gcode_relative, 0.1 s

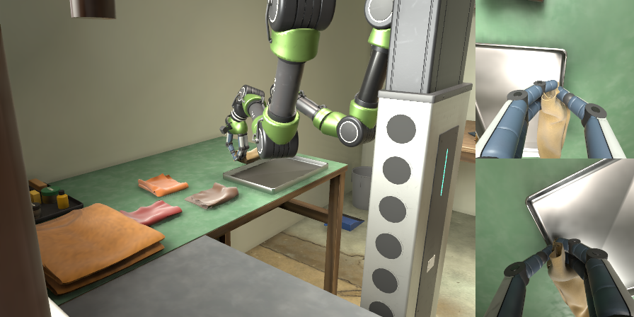R 564 -281 81, 0 0 -100, -96 28 0, 0, tips 0 -7 146, 12 11 147, -12 11 148. L 560 -76 82, 0 -1 -100, 100 0 0, 0, tips 0 8 146, 12 -4 146, -12 -7 148. Base. Camera -462 975 534, 66 -68 -30, -72 -69 -1

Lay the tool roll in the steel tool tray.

T1 G91 G1 X-2.6 Y-1.2 Z-5.7 A0.0 B0.0 C0.0 S0.0
T2 G91 G1 X-2.0 Y-1.2 Z-5.2 A0.1 B0.0 C-0.2 S0.0
